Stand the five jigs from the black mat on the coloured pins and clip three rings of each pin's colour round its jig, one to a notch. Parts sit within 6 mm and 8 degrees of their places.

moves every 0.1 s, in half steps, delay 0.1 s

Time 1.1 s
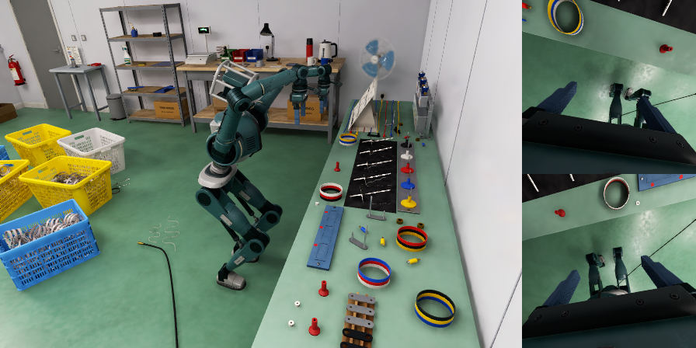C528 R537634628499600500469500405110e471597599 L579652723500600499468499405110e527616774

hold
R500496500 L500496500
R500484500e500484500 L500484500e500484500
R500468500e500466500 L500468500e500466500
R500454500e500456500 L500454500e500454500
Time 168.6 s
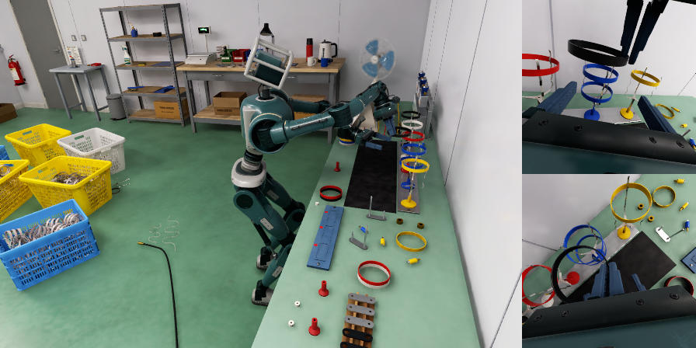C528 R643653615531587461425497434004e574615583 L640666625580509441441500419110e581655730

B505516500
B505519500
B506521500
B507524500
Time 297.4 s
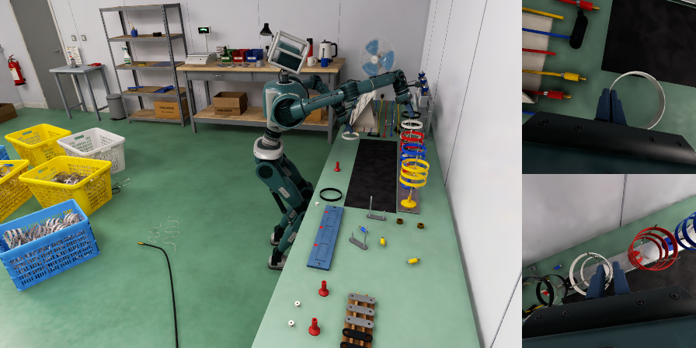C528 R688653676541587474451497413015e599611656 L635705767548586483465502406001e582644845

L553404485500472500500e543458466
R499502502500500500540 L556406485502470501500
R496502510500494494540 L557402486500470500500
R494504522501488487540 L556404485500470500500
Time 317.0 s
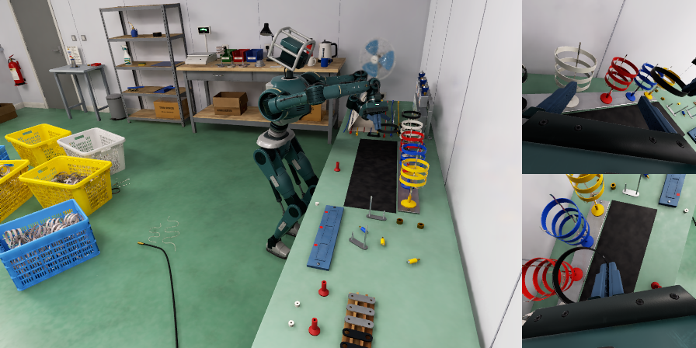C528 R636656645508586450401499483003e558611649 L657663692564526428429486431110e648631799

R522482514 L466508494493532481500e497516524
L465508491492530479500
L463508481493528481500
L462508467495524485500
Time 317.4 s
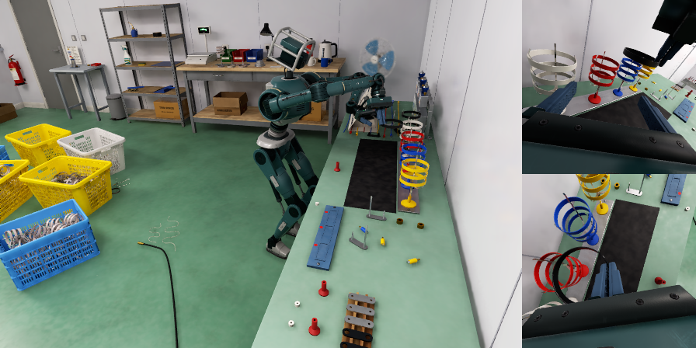C528 R640653648508586450401499484003e563610656 L650665690550514414414494449110e648635804

L464504444496516489500
L462502424498510493500e502508419
L461500408e498500397
L461498402e490500390
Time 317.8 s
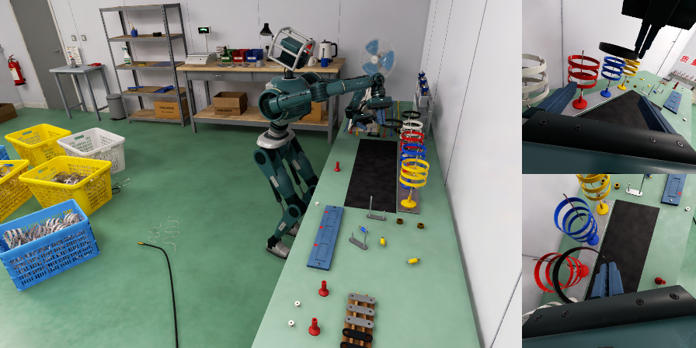C528 R640652648508586450401499484003e563610655 L642666678541509409409500459110e648639796

L469500417e485506407
L478500441e487506438
L490500470e492500466
hold
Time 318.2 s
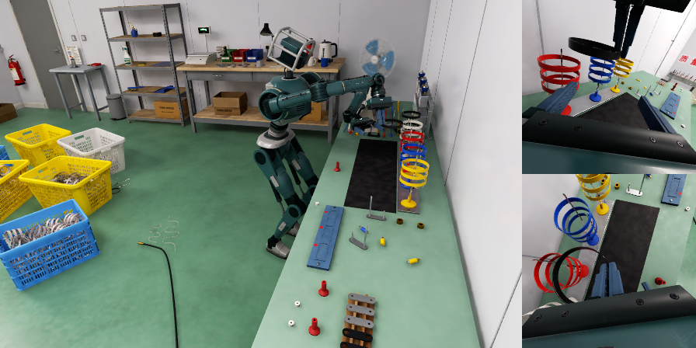C528 R640653647508586450401499484003e563610655 L637666662541509409409500459110e646639777

hold
hold
B500500501
B500502508
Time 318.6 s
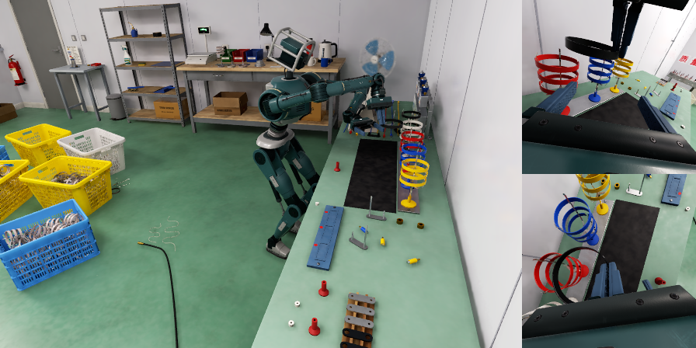C528 R640652648508586450401499484003e563610655 L636666662541509409409500459110e645639776

B500505521
B500509536
B499513550
B499516561
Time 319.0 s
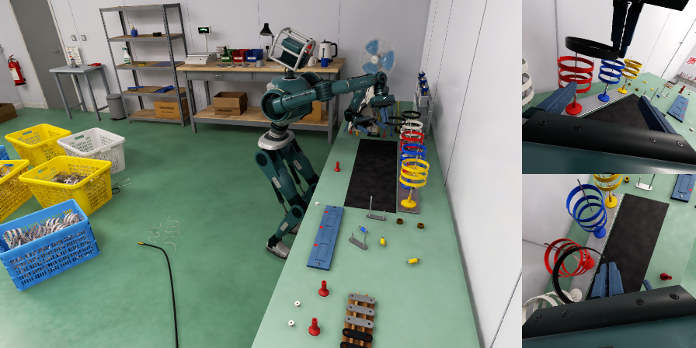C528 R648653658511586451403499477003e570610659 L644666672547509412412500452110e645639784

B499518569
B499518574
B498519576
B498518574
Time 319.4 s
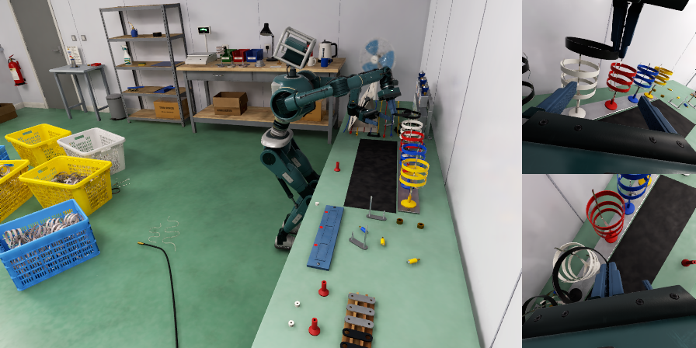C528 R669653691521586454409499457003e591610675 L662666704564509424423500436110e641639812

B498517569
B499515561
B499512548
B500509535
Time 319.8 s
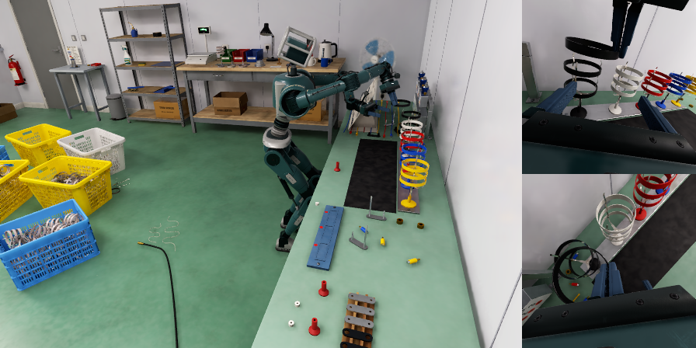C528 R682653725529586458419499441003e609610696 L673666737577509437437500422110e630639840

B500505520
hold
hold
hold
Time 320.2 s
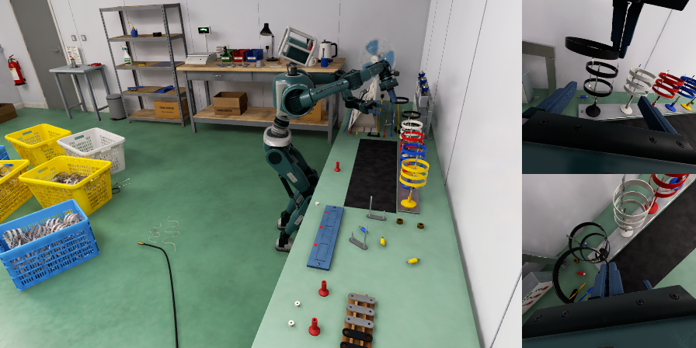C528 R684653735531586460422499437003e614610704 L674666745580509441441500419110e626639849

hold
hold
R513502482 L517502493
R529504461 L536506486
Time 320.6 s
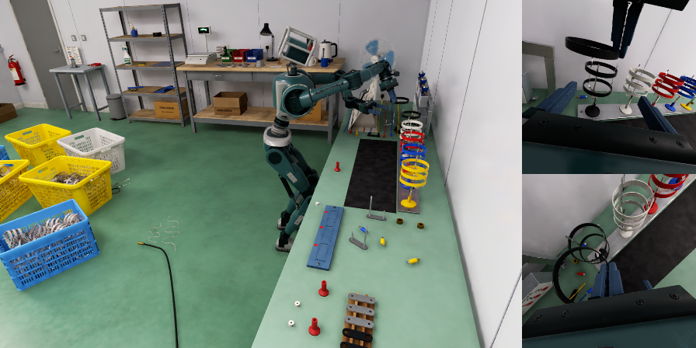C528 R684653734531586460422499437003e614610703 L675666745580509441441500419110e626639848

R546508439502502501500 L561510476e507504471
R552510431 L576510471e509506457
R546510439 L584508465e508510451
R534512455 L581508462500502500500e506514447
